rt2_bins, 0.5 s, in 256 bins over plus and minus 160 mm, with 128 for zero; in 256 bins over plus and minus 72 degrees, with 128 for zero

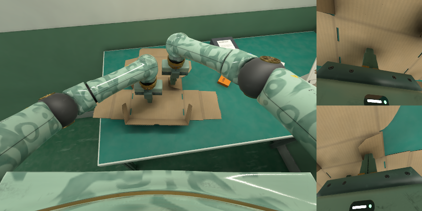R 564 -69 38, 1 0 -100, -2 -100 0, 0. L 477 40 15, -1 0 -100, -1 -100 0, 0. Base. Camera 118 1 595, 49 0 -87, 0 -100 0

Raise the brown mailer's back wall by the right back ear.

0 129 70 148 128 129 170 243 128 128 128 128 128 128 255 128 128 128
